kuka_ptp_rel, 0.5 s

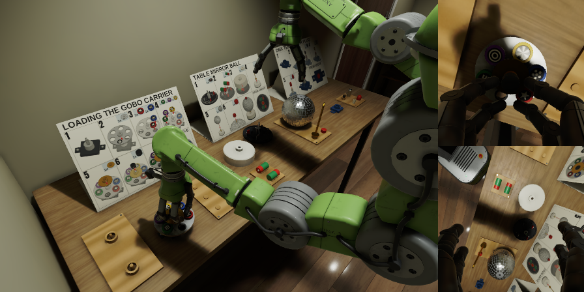R joints -22 68 33 11 122 147 98, 649 38 369, 0 2 -100, 70 71 1, 126, tips 18 -74 147, 18 74 147, -18 74 147, -18 -74 147. L joints 34 -9 63 49 134 129 -127, 443 445 75, 0 0 -100, 69 -72 0, 33, tips 19 25 145, 18 -24 146, -18 -14 146, -18 11 146. Torso joints 796. Base. Camera -61 517 699, 74 -29 -61, -35 -94 2

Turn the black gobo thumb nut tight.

R: PTP_REL {A1 -0.01, A2 0.07, A3 -0.13, A4 0.03, A5 0.02, A6 -0.03, A7 0.03}
L: PTP_REL {A1 0.01, A2 -0.07, A3 0.37, A4 -0.06, A5 -0.25, A6 0.40, A7 -0.26}
L: GRIP(55.1)
L: SET_thumb({thumb_x 0.0, thumb_y 2.0, thumb_z 0.6})
L: SET_index({index_x 0.0, index_y -3.8, index_z 0.5})
L: SET_middle({middle_x 0.0, middle_y -8.3, middle_z 0.7})
L: SET_ring({ring_x 0.0, ring_y 11.3, ring_z 0.6})
